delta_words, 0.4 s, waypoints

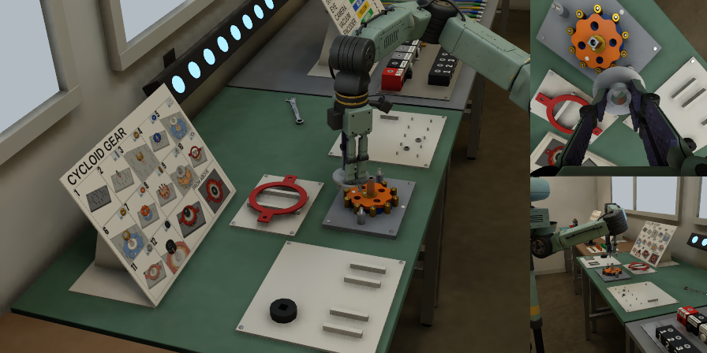R 132 777 1310, -1 100 0, 33 0 -94, 30. Base. Camera 912, -3 52 86, 100 6 0

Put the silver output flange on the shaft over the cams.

R right 47 down 14 away 58 cw 6 tipright 1 close 6 B500500500
